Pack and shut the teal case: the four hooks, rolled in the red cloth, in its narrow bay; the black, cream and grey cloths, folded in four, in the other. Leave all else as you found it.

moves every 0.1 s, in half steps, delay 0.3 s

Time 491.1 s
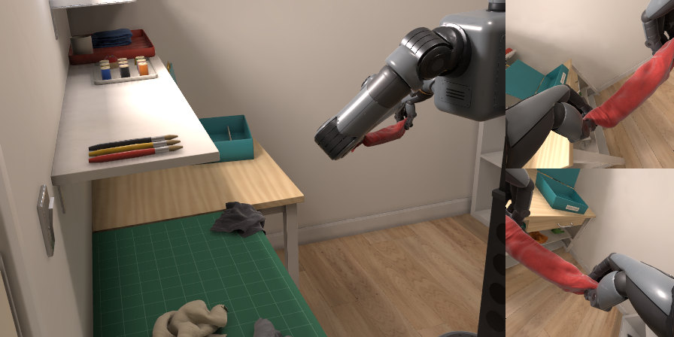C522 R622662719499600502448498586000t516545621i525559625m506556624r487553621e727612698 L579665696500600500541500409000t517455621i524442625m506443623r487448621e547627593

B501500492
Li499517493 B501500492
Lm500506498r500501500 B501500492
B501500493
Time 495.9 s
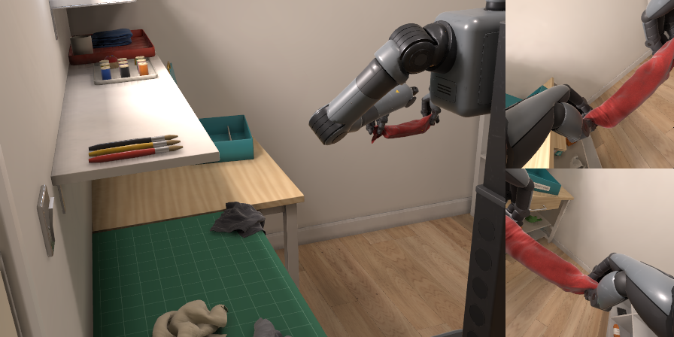C522 R646662728499600502468498595000t516545621i525559625m506556624r487553621e744612686 L599665714500600500521500402000t517455621i524442625m506443624r487448621e546627621

B504500500
B512500500
B522500500
B531500501
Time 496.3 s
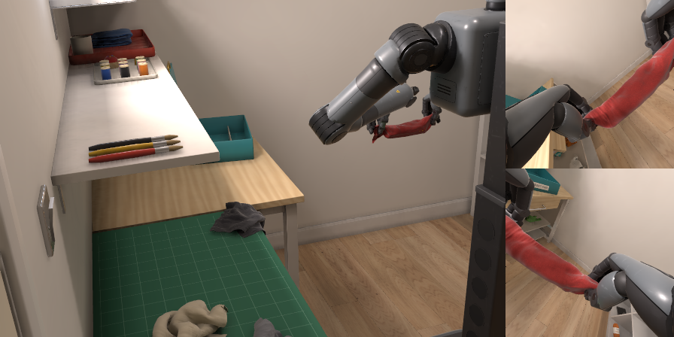C522 R646662728499600502468498595000t516545621i525559625m506556624r487553621e745612685 L599665715500600500521500402000t517455621i524442625m506443624r487448621e546627621

B540500501
B548500501
B554500501
B559500501
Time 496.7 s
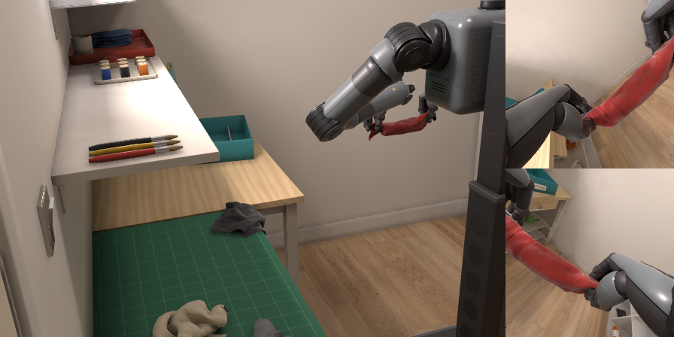C522 R644662736499600502468498595000t516545621i525559625m506556624r487553621e742612693 L597664722500600500521500402000t517455621i524442625m506443624r487449621e543627629

B563500500
B566500500
B567500500
B566500501
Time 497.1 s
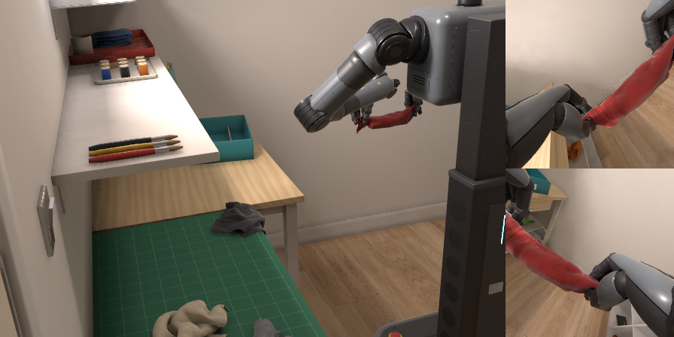C522 R637662758499600502468498595000t516545621i525559625m506556624r487553621e735612716 L590665745500600500521500402000t517455621i524442625m506443624r487449621e536627651

B564500501
B561500501
B556500500
B551500500
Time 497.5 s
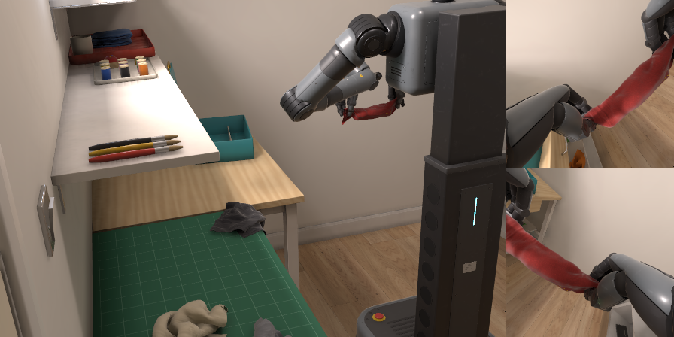C522 R628662787499600502468498595000t516545621i525559625m506556624r487553621e726612744 L581665774500600500521500402000t517455621i524442625m506443624r487449621e528627680

B544500500
B535500501
B526500500
B516500500
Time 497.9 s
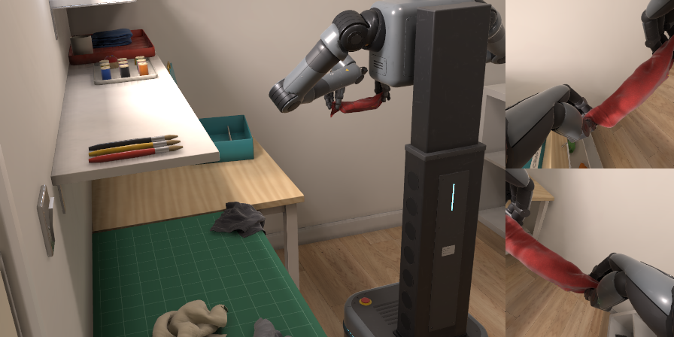C522 R620662811500600501468498595000t516545621i525559625m506556624r487553621e718612769 L573665798500600500521500402000t517455621i524442625m506443624r487449621e520627704

B507500500
hold
B501500500
B502500500
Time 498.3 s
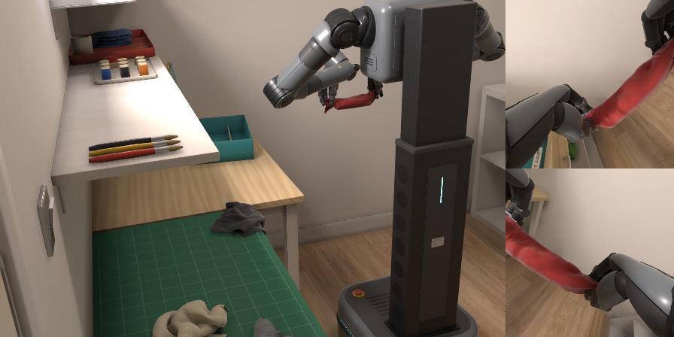C522 R616663823500600501468499595000t516545621i525559625m506556624r487553621e715612780 L569665810500600500521500402000t517455621i524442625m506443624r487449621e516627715

B503500500
B504500500
B506500500
B507500500
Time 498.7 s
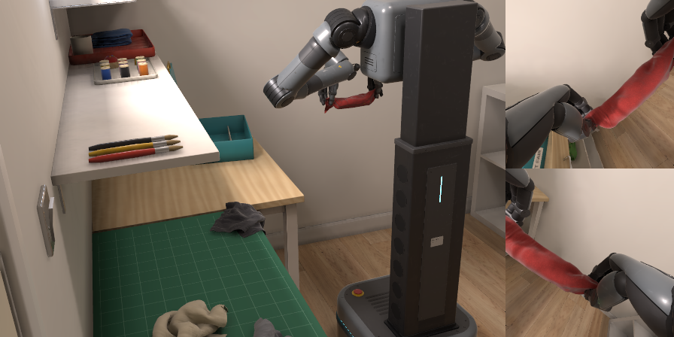C522 R616662823499600502468498595000t516545621i525559625m506556624r487553621e714612781 L569665810500600500521500402000t517455621i524442625m506443624r487449621e516627716

B507500500
B507500500
B508500500
B509500500
